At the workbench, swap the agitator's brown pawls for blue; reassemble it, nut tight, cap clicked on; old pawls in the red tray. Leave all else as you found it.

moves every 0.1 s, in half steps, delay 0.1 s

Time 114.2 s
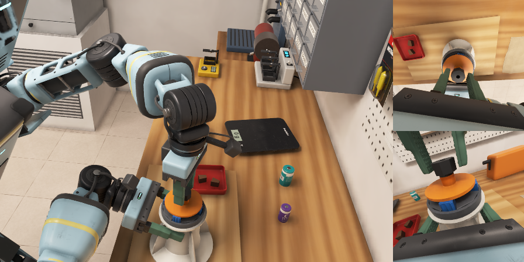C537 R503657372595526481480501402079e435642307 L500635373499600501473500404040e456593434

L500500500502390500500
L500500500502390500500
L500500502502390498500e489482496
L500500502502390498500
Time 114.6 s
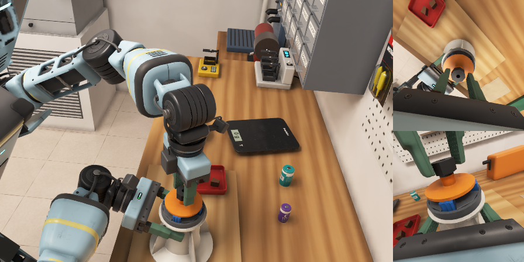C537 R503657372595526481480501402079e435642307 L500635373499600501545501411040e455591434

L500498500500388498500
L500500500500392500500
L500500500502414500500
L500500500502440500500
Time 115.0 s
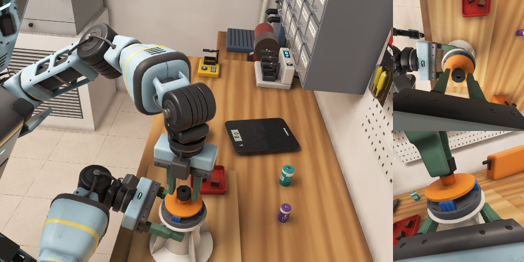C537 R503657372595526481480501402079e435642307 L500635373499600500599501483040e452587433

L500500500500468500500
hold
L500500500500498500500
L500500500500500500460
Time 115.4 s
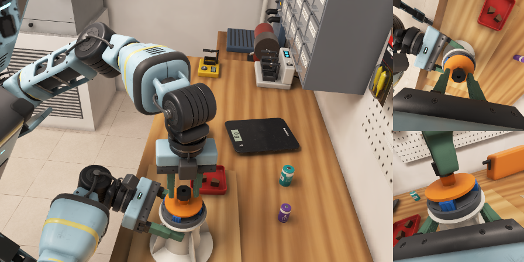C537 R503657372595526481480501402079e435642307 L500635373499600501599501512040e452586432

hold
hold
hold
hold
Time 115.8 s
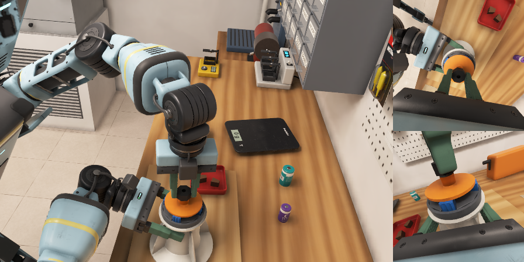C537 R503657372595526481480501402079e435642307 L500635373499600501599501512029e452586432

hold
L500500500500538500500
L500500500498578500500
L500500500498598502500e507510505
L500500500498606502500
